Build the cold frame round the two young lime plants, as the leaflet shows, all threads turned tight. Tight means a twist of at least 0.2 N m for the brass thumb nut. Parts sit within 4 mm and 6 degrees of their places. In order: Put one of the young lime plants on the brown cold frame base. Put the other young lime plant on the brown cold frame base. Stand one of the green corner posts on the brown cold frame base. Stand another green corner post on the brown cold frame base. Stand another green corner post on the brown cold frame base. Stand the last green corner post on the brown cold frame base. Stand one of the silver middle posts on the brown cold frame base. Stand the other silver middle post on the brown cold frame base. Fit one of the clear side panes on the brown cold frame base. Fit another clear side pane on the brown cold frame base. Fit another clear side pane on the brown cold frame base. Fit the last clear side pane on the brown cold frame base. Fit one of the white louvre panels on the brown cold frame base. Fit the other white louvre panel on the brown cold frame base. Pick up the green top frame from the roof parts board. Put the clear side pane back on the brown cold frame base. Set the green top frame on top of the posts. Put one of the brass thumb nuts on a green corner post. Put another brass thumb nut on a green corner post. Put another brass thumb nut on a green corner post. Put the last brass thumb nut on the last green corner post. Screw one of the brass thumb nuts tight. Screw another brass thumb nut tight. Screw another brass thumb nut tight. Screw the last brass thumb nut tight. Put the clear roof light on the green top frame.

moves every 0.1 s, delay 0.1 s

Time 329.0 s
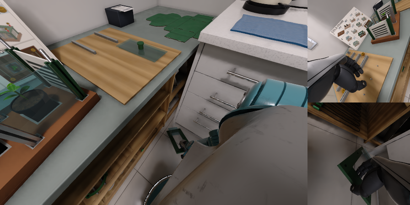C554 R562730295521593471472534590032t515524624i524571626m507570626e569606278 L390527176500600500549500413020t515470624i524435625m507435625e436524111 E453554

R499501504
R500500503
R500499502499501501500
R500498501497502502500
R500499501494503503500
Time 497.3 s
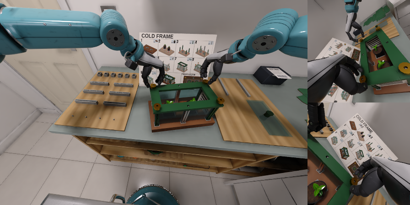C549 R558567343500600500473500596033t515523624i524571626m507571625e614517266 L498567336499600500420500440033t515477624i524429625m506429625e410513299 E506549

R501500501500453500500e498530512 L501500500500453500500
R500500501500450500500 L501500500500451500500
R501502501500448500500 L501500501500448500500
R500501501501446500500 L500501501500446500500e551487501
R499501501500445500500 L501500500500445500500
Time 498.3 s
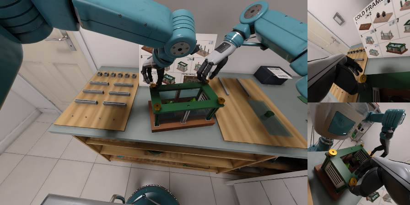C549 R558567343499600500407499464033t515523624i524571626m507571625e590529288 L498566336500600500567500426033t515477624i524429625m506429625e447501298 E506549

R500500501500500499500
hold
hold
L500500500
hold
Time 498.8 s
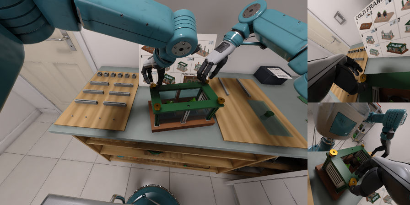C549 R558566343500600500407500462033t515523624i524571626m507571625e589529288 L499566336500600500568500427033t515477624i524429625m506429625e448501298 E506549

R501500500
R501501501 L499500501
hold
R500500500
hold
hold
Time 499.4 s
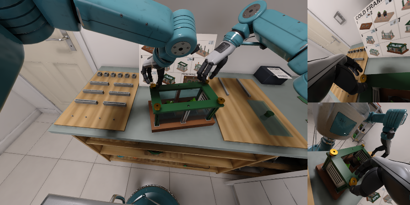C549 R558567344500600500407500462033t515523624i524571626m507571625e589529288 L498566336500600500568500427033t515477624i524429625m506429625e447501298 E506549

R500506500 L501506500
R501511500t500503500i500496500m500497500 L501511500t500498500i500503500m500502500
R501511501t500505500i500494500m500495500 L501511500t500496500i500505500m500504500e504501500
R500506500t500505500i500494500m500495500 L501506500i500505500e503499499
R500503500t500505500i500494500m500495500 L500502500t500497500i500505500m501504500e502500500
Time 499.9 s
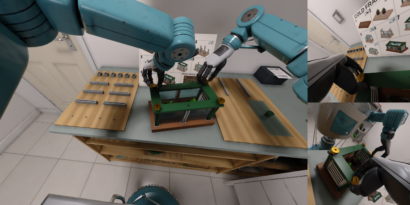C549 R558570344500600500407500462028t515525624i524567626m507568625e590531288 L499570336500600500568500427029t515475624i524431625m506431625e448502299 E506549

Rt500505500i500494500m500495500 Lt500497500i500502500m501504500
Rt500505500m500495500 Lt500496500i499500500m500499500
R500500500500503500500t500506498i499496498m500497498 L500501500500502500500t500495499i499504499m500502499
R500500500500516500500t502517494i498491496m499493496 L500501500500515500500t501485495i499509497m499507497
R501500500500530500500t503527489i497487495m499488494 L500501500500530500500t503476491i498515495m499513495
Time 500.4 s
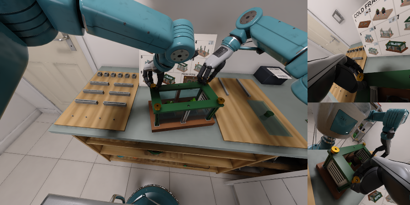C549 R558570344500600500407500464019t515529625i524562626m507564626e591531288 L499570336500600500568500426023t515471624i524434626m506434625e448502299 E506549

R501499499500537500500t504529488i498486495m499487494e541499474 L500500499500538500500t502476490i498514495m499512495
R500499500500539501500i498485495m499486494 L500500499500539500500t501477491i498514496m500512496
R500499500500540501500t503527489 L501499500500539500500e464500498
R500499500501537501500 L501499500500536499500t499477491i498515495
R500499500501523501500t504527489 L502500499500523499500t497477491
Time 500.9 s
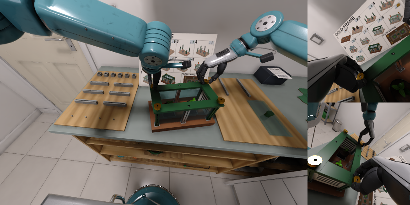C549 R559570344501600499403501526015t514532624i525561625m506563625e609531276 L498570336499600500511500401016t520467623i524435625m505438624e432501299 E506549

R500499500 L502500499500510499500t494477491i498517494m500509496
Rt505524491i496487495m500488495
Rt505519494i497490497m500491497 Lt492477491
hold
Ri497489496 Lt490477491m501508496
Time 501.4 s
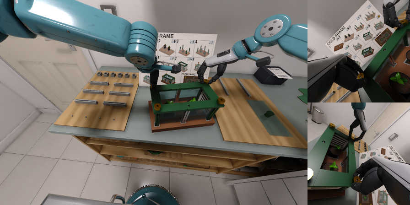C549 R558570343500600500410500545016t514531624i525561626m505563625e613530272 L498570336500600501491501400016t522467623i523434626m505439624e426502298 E506549

hold
hold
Lt490477490
hold
Lt489477490
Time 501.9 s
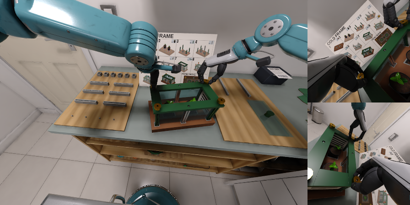C549 R558570343500600500410500544016t515531624i524561626m505562625e613530272 L498570336500600501491501400017t521468623i523434626m506438624e426502298 E506549

hold
hold
R501499500500516500500 L501500499499506500500t489477490
R501499499500532500500e512486484 L501500499499511500500
R500499499500539500500 L501500498499513500500
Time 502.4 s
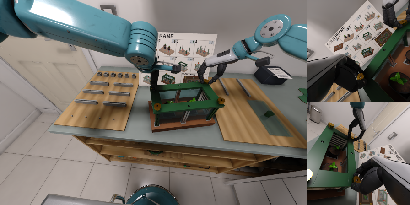C549 R558570343500600500414500552016t515531624i524561626m505562625e613530271 L498570336500600501488501401017t519468623i523434626m506438624e426502298 E506549

R500499500500539500500t502522492i497487495m501491496 L501500499499514499500
R500499500500539500500t503525490i497485494m501489495 L502500499499514499500t488477490
R500499499500536500500t503528489i497484494m500488495 L502500498500514500500
R500498500501524501500 L502500498500510500500
Rt504525490i497486495m500489495
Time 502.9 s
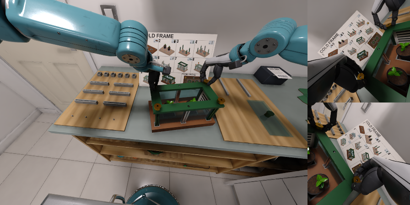C549 R559570343501600500467501594016t514531624i524561625m506562625e616522266 L498570337499600501467501405019t519468623i522431626m506438624e420505298 E506549

Rt505520493i498490496m500492496 Lm500508497
Rt505523492i498488496m500490496
Rt505525490i497486495m499489495
Rt505527489m500488494 L500500500500500500500
hold
Ri497485494m500488495
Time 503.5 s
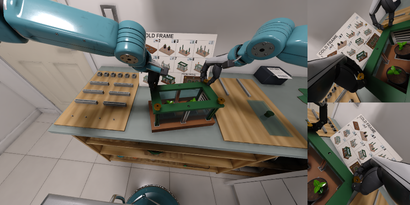C549 R558570343500600500475500597016t514531624i524561625m506563625e615522266 L498570337499600501465501406019t518469623i522431626m506438624e420505298 E506549

Rt505526490
L500500500500500500500
hold
hold
hold
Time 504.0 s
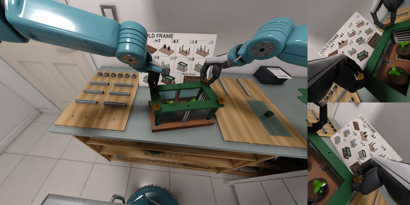C549 R558570343500600501475499597015t514531624i525560625m506563625e615522267 L498570337499600502468501405019t518469623i522431626m506438625e420505298 E506549

Rt506528489i496484494 Lt493483494i500516496m500506498
L501500499499504499500t497495498i500504499m500502499
L502500498498505499500t500501500i500499500m500499500
L502500498498504499500t499501500i500498500
Lt499502500i500498500m500498500
Rt505525490i496485494m499489495 L501500499t499502500i500498500m500498500
Rt505527489i496484493m499487494 Lt499502500i500498500m500498500
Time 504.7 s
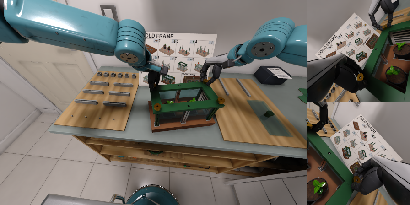C549 R558570343500600501475499597015t515531624i525561626m506563625e615522267 L498570336500600500464500407024t518471624i522429626m506435625e419505298 E506549

hold
R501499500500504500500 L500499500t500501500
R501499500499517500500 L500497500
R500499499499531500500 L500494500t500503500i500499499m500497499
R500499500500538499500 L500492500t499504500i501501499m500497500
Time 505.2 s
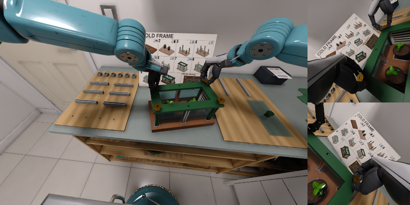C549 R558570343499600500484500599015t515531624i524561625m506562625e614521267 L499570336500600500464500407028t518473624i522427626m506433625e419505298 E506549

R500499500500539499500t505524491i497485495m500490496e478487518 L500491500t498503500m500497500
R500499500500539500500t504519494i497488496m500492497 L500494500t498502501i501502500m500498501
R500499500500536500500 L500497500
R500499500500522500500t504519493 Li501501500
R500499499500508500500
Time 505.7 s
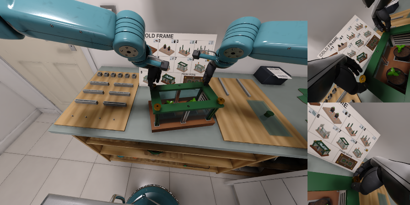C549 R558570343500600500550500587016t515531624i524561626m506562625e604516276 L499567336500600500464500407033t516477624i523429626m506429625e419504298 E506549

Rt505521492i498487495m500491496
Rt505524491i497485494m500490495
Rt505527489i497483493m500488494
R500499500500510500500t505528489
R500499500500525500500m500488495e479494513
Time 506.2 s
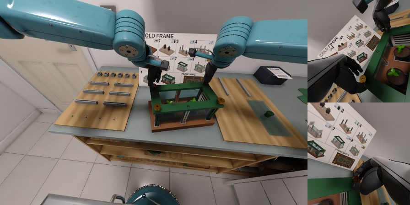C549 R558570343500600500556500583015t515531624i524561625m506562625e602516277 L499567336500600500464500407033t515477625i524429626m506429625e419504298 E506549

R500499500500535500500
R500499500500539500500
R500500499500539500500e466493516
R500500499499539499500t509528489e462485511 Le500500500
R500499499500529499500
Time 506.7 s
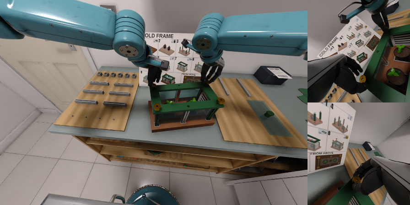C549 R558570343499600500592501538015t511531624i525559625m506563625e589514285 L499567336500600500464500407033t515477625i524429626m506429625e419504298 E506549

R500499499500514500500
hold
Rt513528489m500486494
hold
R500500499
hold
Rt514528488
hold
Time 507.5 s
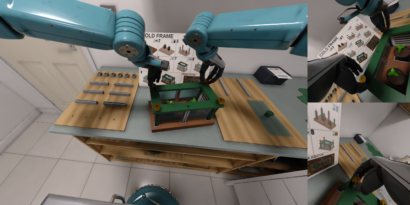C549 R558570344500600500599500513015t511531624i525559625m507563625e581512287 L499567336500600500464500407033t515477625i524429626m506429625e419504298 E506549

R500500500500500500500
hold
hold
Rt514528488i495484494
Rt513526490i496485494m498487494
R500499499t506512497i498493498m499494498
